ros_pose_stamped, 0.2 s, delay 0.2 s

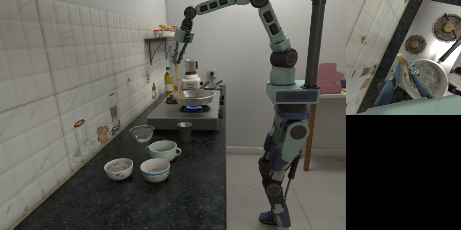R 636 29 387, 37 -18 -91, -73 -66 -16, 20. Base. Camera 333 1489 501, 22 -93 -29, -97 -21 -6
pose: {position: {x: 0.6364, y: 0.0295, z: 0.3874}, orientation: {x: 0.887, y: -0.411, z: 0.210, w: 0.006}}
gripper: {position: 0.0202}
base: {forward: 0.0000, left: 0.0000, turn_left: 0.000}

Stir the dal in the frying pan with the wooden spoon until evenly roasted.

pose: {position: {x: 0.5901, y: 0.0508, z: 0.3682}, orientation: {x: 0.888, y: -0.446, z: 0.114, w: 0.001}}
gripper: {position: 0.0000}
base: {forward: 0.0000, left: 0.0001, turn_left: 0.000}
